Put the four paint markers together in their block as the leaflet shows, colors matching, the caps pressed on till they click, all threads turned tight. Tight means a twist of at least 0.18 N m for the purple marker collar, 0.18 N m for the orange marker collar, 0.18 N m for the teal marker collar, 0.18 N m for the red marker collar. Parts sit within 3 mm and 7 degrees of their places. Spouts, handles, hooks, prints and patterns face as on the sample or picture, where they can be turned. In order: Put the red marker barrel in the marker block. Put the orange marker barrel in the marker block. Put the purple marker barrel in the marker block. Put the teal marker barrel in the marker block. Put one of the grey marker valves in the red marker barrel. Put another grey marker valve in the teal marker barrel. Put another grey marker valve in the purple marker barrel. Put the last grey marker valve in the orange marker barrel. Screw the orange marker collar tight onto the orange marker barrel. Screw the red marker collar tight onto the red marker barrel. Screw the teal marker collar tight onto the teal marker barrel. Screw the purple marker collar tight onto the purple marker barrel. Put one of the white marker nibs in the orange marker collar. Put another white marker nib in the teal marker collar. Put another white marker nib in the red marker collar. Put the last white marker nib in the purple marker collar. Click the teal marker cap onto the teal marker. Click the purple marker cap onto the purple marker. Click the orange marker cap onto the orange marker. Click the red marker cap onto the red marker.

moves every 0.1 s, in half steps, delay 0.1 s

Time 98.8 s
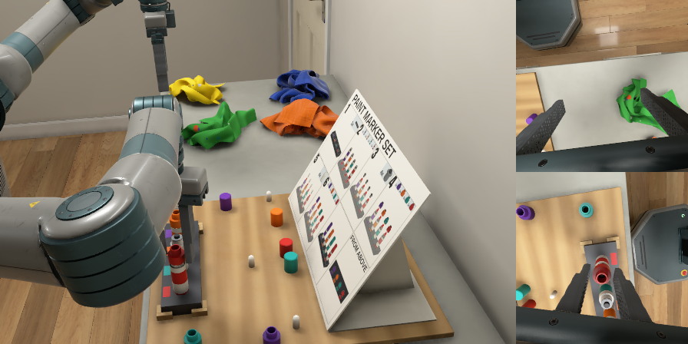C530 R457658447500600500401500517035e456585362 L435627584500600500484500599128e372590632

hold
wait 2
R497498500500546500500
R497498500500592500500e498488501
R497498500500630500500
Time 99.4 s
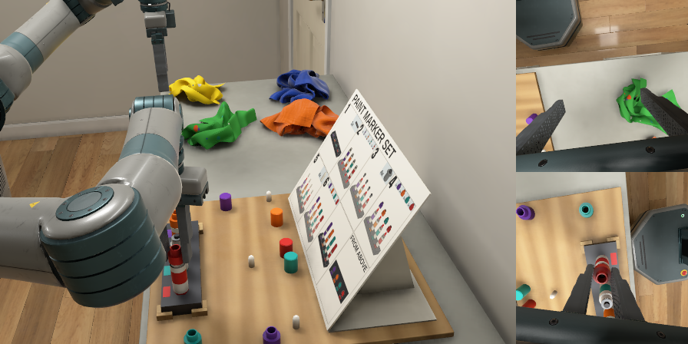C530 R457658447500600500404500526028e456584363 L435627584500600500484500599128e372590632

R499498498502644499500e494478502
R499498498503650500500
R499498498503650500500e491474502
R499498498502652499500
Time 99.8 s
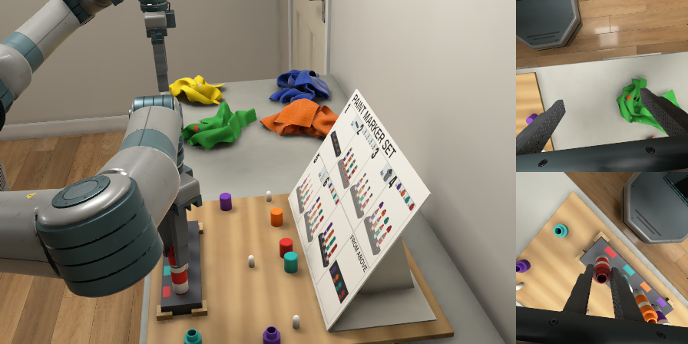C530 R456658447500600500448500586028e455581363 L435627584500600500484500599128e372590632

R499498498502652499500
R499498498502652499500e491474502
R499498498502652499500
R499498498502652499500e490468507
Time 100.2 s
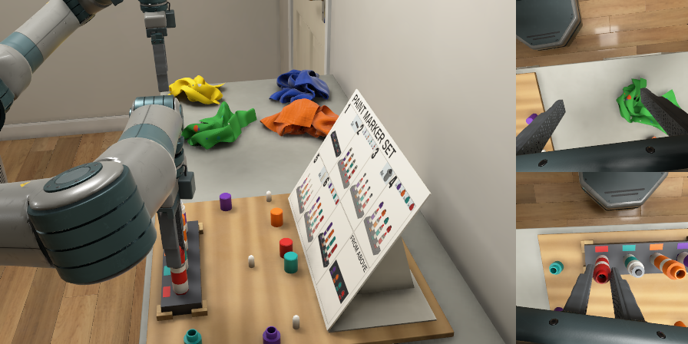C530 R456658447500600500527500596028e454577363 L435627584500600500484500599128e372590632

R499498498500652500500
R499498498500652500500
R499498498500652500500e492470509
R499498498500652500500
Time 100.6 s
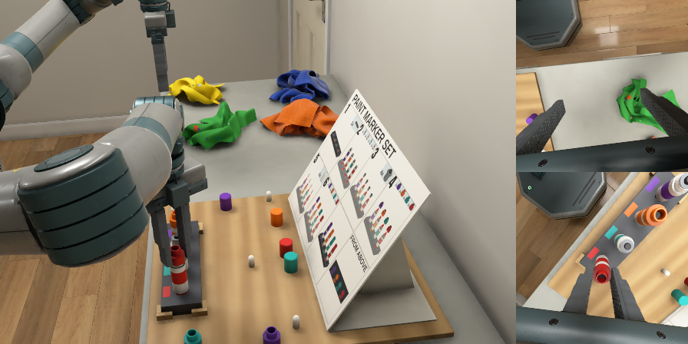C530 R456658447500600500589500546028e453572364 L435627584500600500484500599128e372590632

R499498498499652498500
R499496498499652498500e490466510
R499496498499652498500
R499496498500652500500e487460512
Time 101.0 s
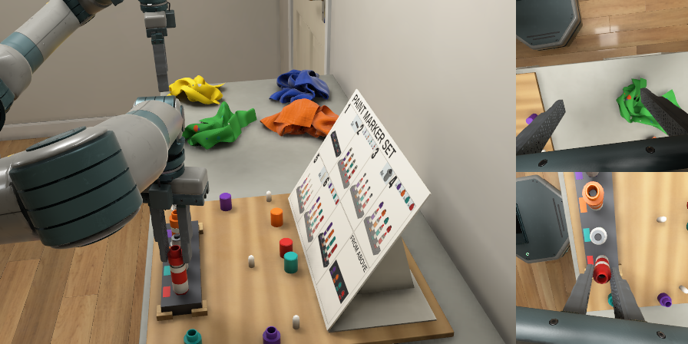C530 R456658447500600500597500477028e452569365 L435627584500600500484500599128e372590632

R498498497500652500500
R498498497500652500500
R498498497499652498500e487462517
R498498497500652500500
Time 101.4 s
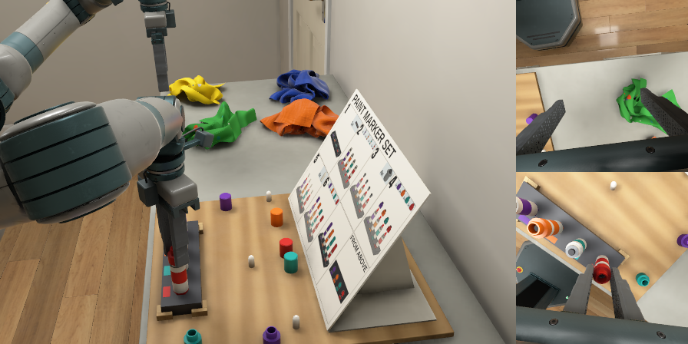C530 R457658447500600500540500409028e449562367 L435627584500600500484500599128e372590632

R499498498500652500500e485456523
R499498498500652500500
R499498498500652500500
R499496498500652500500e481454529
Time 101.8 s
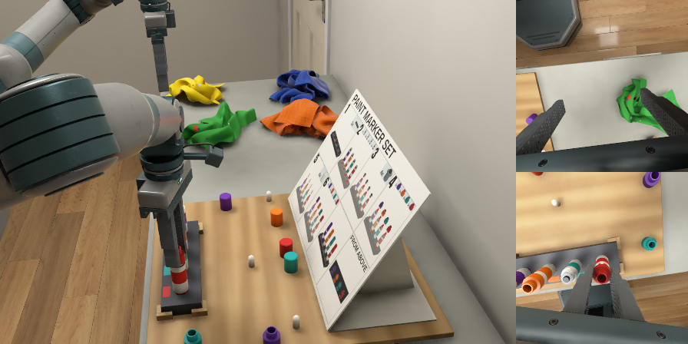C530 R457658447500600500461500408028e446555370 L435627584500600500484500599128e372590632

R499498498500648500500
R499498498500622500500
R497500500500592500511
R499502498500554500500
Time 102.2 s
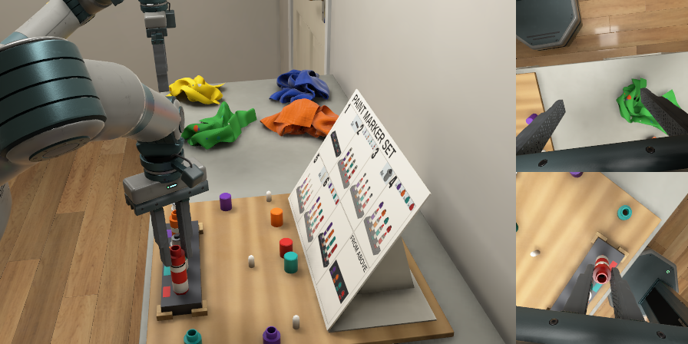C530 R457658447500600500412500453028e444550373 L435627584500600500484500599128e372590632

hold
R498500497
R498498497500496500500
R496498498500456500500
